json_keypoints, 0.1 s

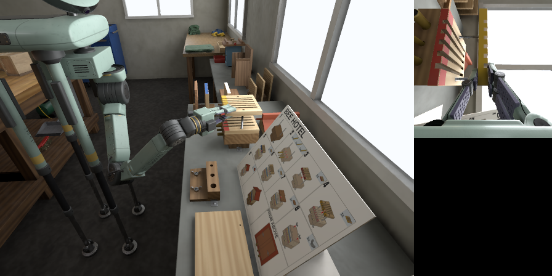R 714 -199 191, 82 57 -1, 1 1 100, 17. Base. Camera 598 -927 568, 3 83 -56, 100 -5 -2
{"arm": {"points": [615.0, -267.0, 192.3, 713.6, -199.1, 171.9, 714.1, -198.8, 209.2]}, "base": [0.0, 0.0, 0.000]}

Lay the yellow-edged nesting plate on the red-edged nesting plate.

{"arm": {"points": [615.1, -266.9, 171.9, 713.4, -199.2, 155.5, 714.3, -198.7, 175.6]}, "base": [0.1, 0.1, 0.000]}
